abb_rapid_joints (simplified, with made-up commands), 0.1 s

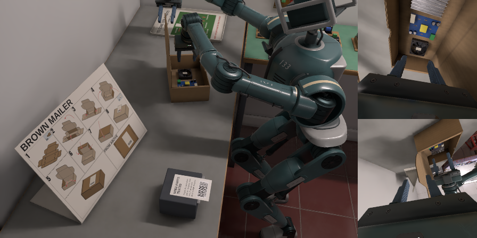R joints 90 59 -62 60 -49 96 -62, 534 -343 198, 16 82 -55, -98 21 4, 44. L joints 103 -10 -85 64 -77 82 -11, 449 -183 105, 4 -29 -96, 100 8 1, 54. Torso joints 262. Base. Camera 539 1082 946, -3 -73 -69, -100 4 1
T_ROB_R: MoveAbsJ [89.6,58.9,-61.8,60.3,-48.8,95.8,-62.5], v10, fine, tool0;
T_ROB_R: g_MoveTo 44.1;
T_ROB_L: MoveAbsJ [102.9,-9.5,-84.6,63.7,-77.5,81.7,-11.1], v10, fine, tool0;
T_ROB_L: g_MoveTo 54.0;
Set_torso [262.5];
Set_base [0.0,0.0,0.0];

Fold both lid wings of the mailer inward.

T_ROB_R: MoveAbsJ [89.6,58.9,-61.8,60.3,-48.8,95.8,-62.4], v10, fine, tool0;
T_ROB_L: MoveAbsJ [103.5,3.6,-81.5,80.1,-76.9,79.3,-5.4], v800, fine, tool0;
T_ROB_L: g_MoveTo 43.9;
Set_base [0.1,0.0,0.0];
